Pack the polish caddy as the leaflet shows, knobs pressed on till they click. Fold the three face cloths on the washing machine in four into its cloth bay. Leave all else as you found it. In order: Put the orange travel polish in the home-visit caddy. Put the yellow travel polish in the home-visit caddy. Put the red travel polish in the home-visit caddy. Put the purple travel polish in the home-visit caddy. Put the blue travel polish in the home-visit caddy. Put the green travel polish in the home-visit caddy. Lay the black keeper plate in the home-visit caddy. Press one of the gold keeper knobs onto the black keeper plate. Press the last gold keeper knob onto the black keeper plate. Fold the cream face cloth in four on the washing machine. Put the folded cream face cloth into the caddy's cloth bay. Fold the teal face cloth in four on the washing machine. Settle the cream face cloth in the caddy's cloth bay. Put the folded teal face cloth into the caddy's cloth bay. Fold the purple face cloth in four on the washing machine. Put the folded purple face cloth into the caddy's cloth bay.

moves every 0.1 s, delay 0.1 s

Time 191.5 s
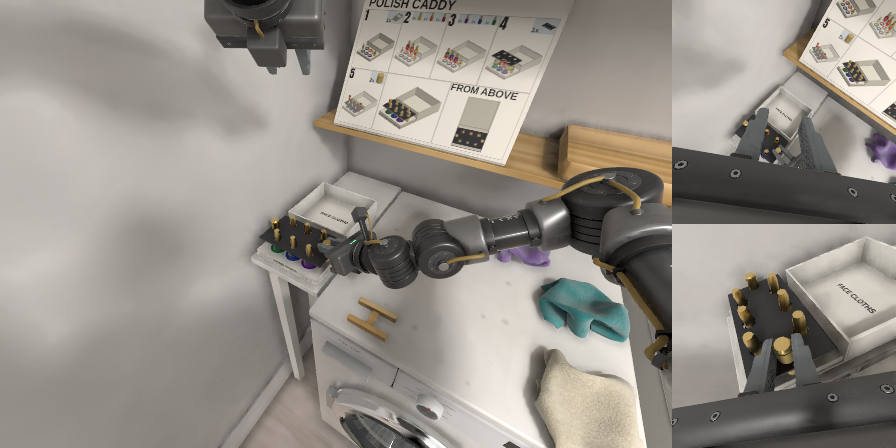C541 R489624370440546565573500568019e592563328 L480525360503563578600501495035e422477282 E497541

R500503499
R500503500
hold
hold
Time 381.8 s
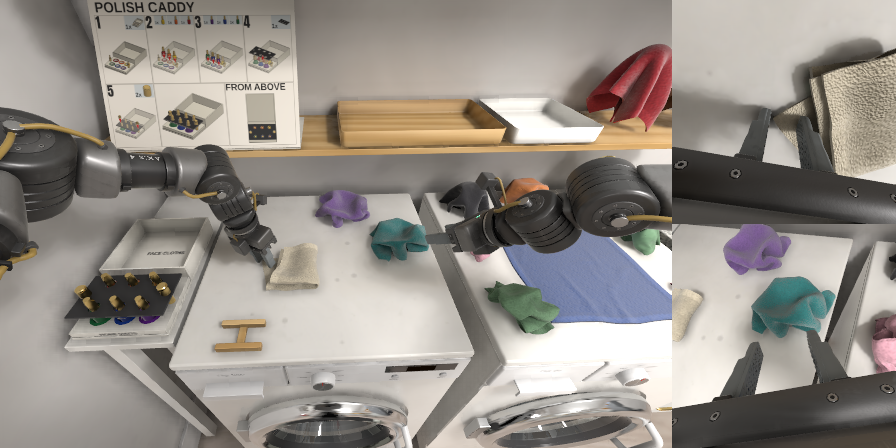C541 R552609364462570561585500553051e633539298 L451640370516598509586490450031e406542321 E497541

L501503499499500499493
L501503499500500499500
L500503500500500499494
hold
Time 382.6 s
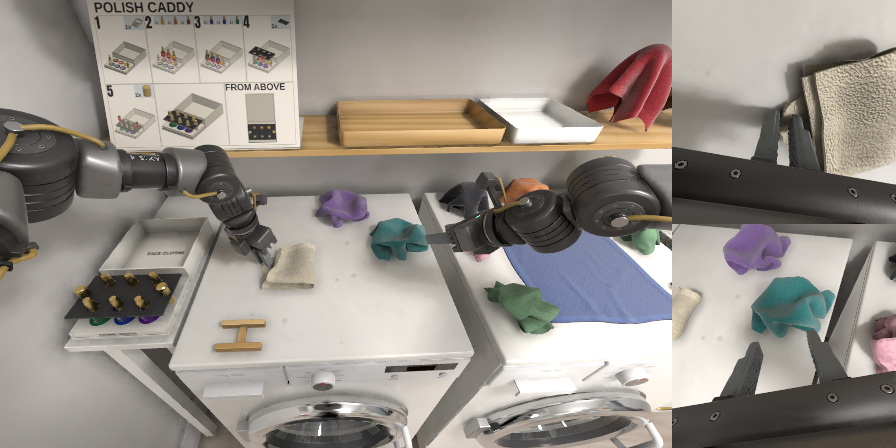C541 R552609364462570561585500553051e633538298 L451640370517598508586489450012e405543321 E497541

hold
hold
L499503500500500501495
hold
hold
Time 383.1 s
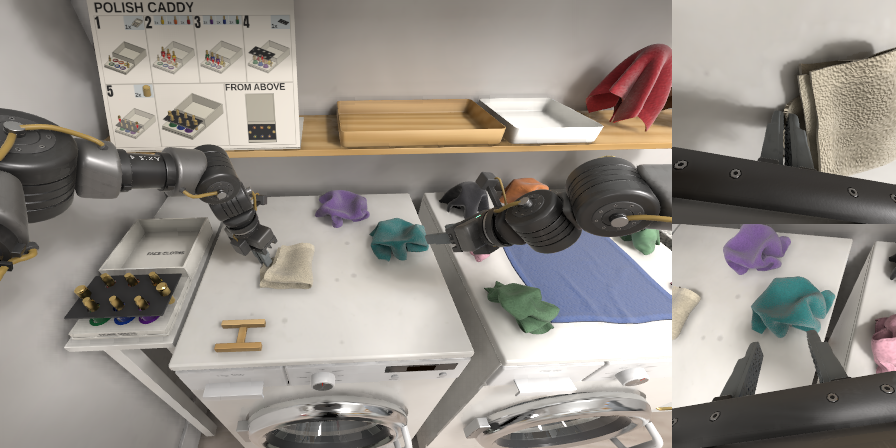C541 R552609364462570561585500553051e633538298 L451640370517598508586489450004e405542321 E497541

hold
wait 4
L500496499
R499500500500499501500 L501489498
R498499499501497502500 L503483497
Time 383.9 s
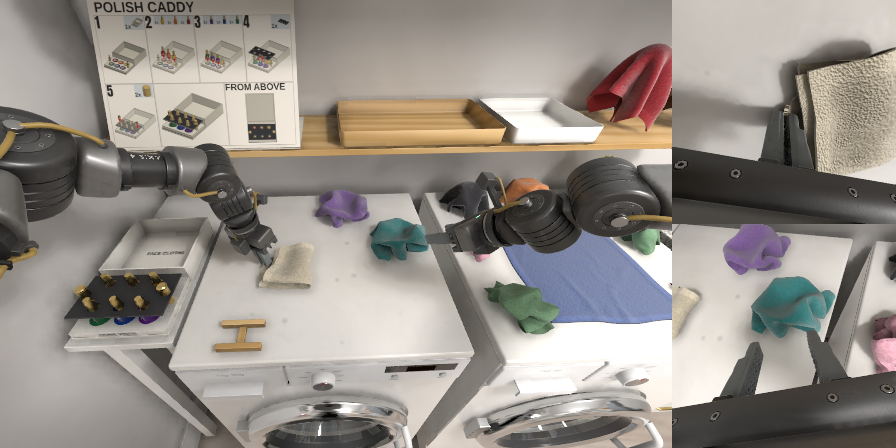C541 R552609364462570561584500553051e633538298 L451639370516598508586490450004e406542321 E497541

R498497498501496502500 L504480497
R498497497502495503500 L504480496
R497496497502494504500 L504480496
R497496497502492504500 L505480496
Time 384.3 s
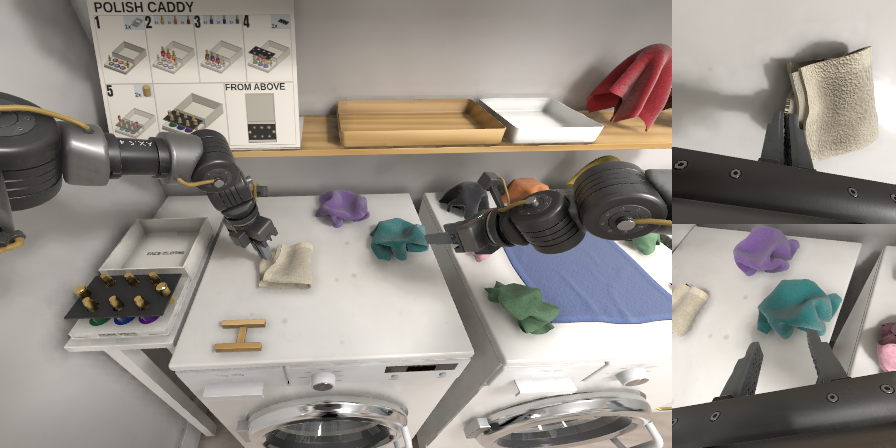C541 R551608363456567559581502558051e635540296 L453632368516598508586490450004e405537320 E497541

R496495496502491504500 L507478495
R495494495503490505500 L509476493500505500500
R495494495504489506497 L510474491501511500500
R495493495504488507500 L513473490501514501500
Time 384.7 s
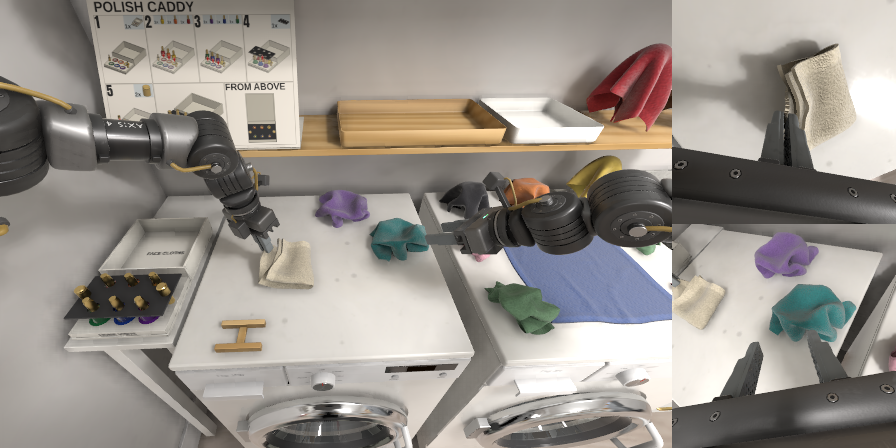C541 R550606361444562555573505568051e639544292 L456623366516598508584490447004e405531318 E497541

R495493494503487507500 L514472490501514501500
R494492493504487508500 L516471489501514501500
R494493493504486508500 L516471489501515501500
R494493492504486508500 L515471488501515501500e510475492
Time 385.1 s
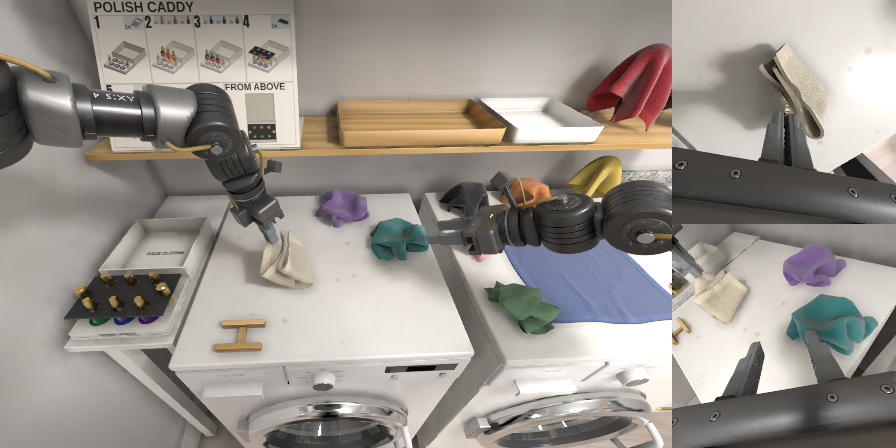C541 R547603359430553547559508580048e642548287 L462611362517598506572492431004e407523316 E497541

R494492492504485508500 L515471488501515500500
R494492492504485508500 L515470488501514500500
R495492492504486508500 L515471488501514501500
R495492492504486508500 L515471489501514501500
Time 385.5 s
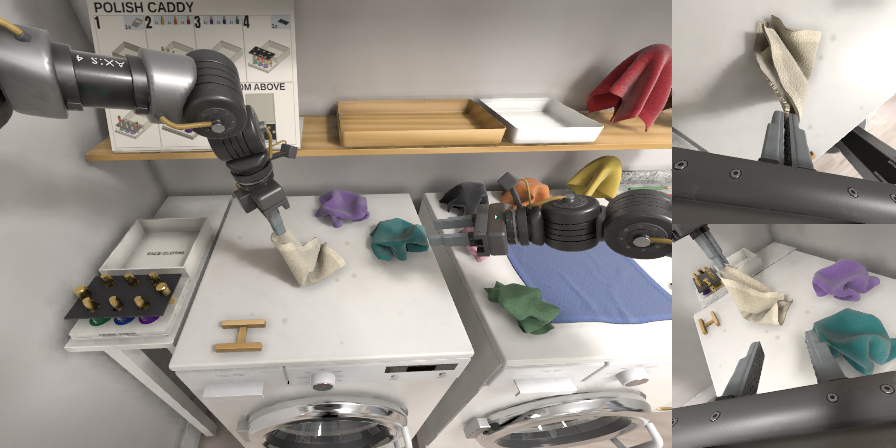C541 R545600356416543534541508591048e643551286 L468600357517598505557494418004e411514313 E497541

R495492492504486507500 L516471489501515501500
R495492493504486507500 L516470489501515501500
R495492493504487507497 L515471489501514501500
R495493492503487507497e495501508 L515471488501514500500
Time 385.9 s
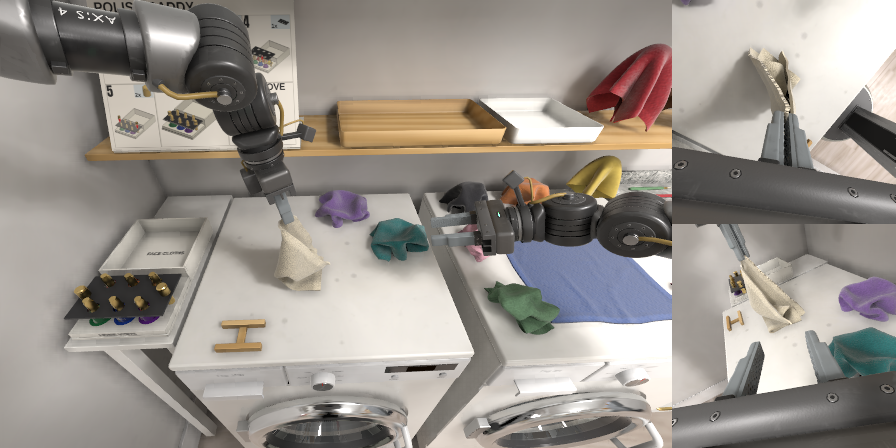C541 R543597353407532519522507597048e643553287 L474588353516599503540496408004e416506309 E497541

R496493493503488506500 L515471488501514500500
R497494494503489506500 L515470488501515500500
R497495494503491505500 L516470489501515501500
R497496494502492505500 L516470489501515501500
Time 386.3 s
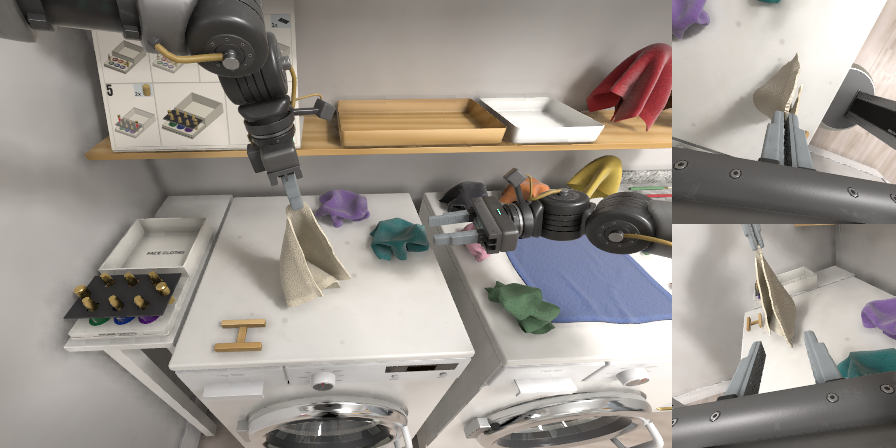C541 R542594350403524505506503600045e641553290 L480576348516599501521498402004e421498304 E497541

R498496496502493504500 L515473489501513501500
R498496497502494503500 L509482492501509500500
R498497497502495502500
R498499498501497502500
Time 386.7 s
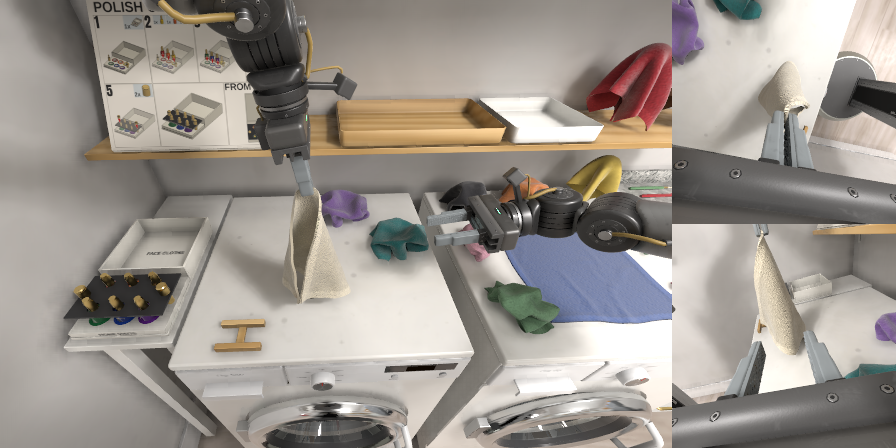C541 R541592349402519496496501600045e639555293 L485567345515599501506500400004e426492300 E497541

R499499499500498501500
hold
hold
hold
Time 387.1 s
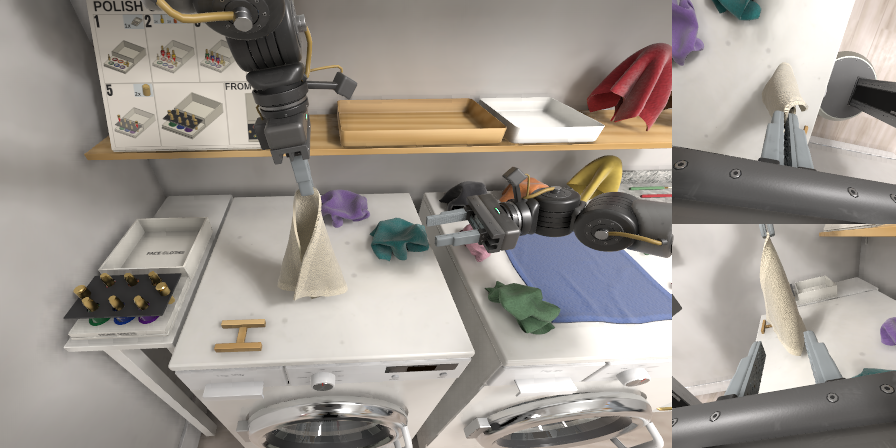C541 R541592348402517494494500600045e639555293 L485567345515599500506499400004e426491299 E497541

R499500500 L500500500
hold
hold
hold
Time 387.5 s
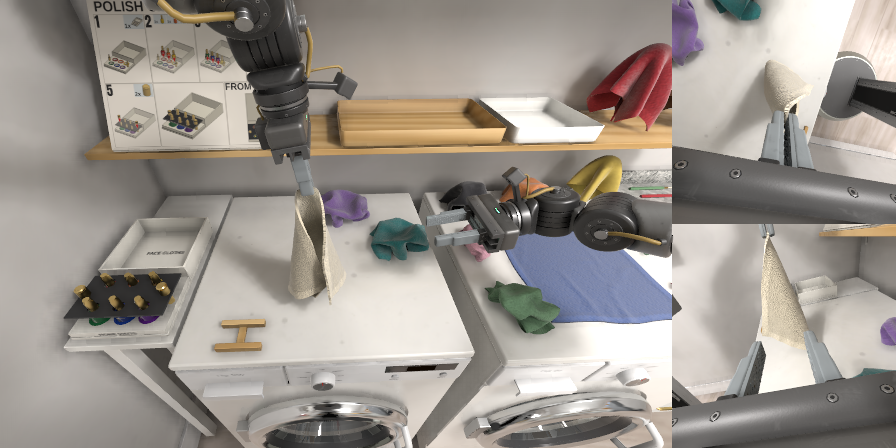C541 R541592348402517494494500600045e639555293 L485567345515599500506499400004e426491299 E497541

hold
hold
hold
hold
